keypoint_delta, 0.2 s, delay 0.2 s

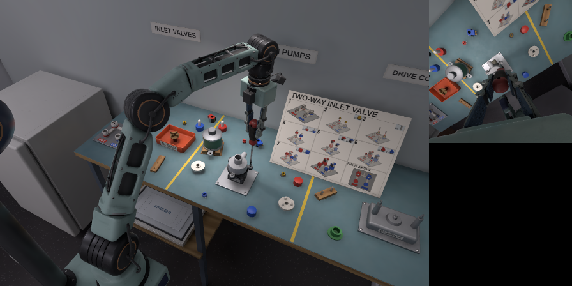R 120 617 741, 0 100 1, 67 1 -74, 31. Base. Camera 868, -1 68 74, 100 2 0

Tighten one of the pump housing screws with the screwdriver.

R500498501512500465484500534 B500500500
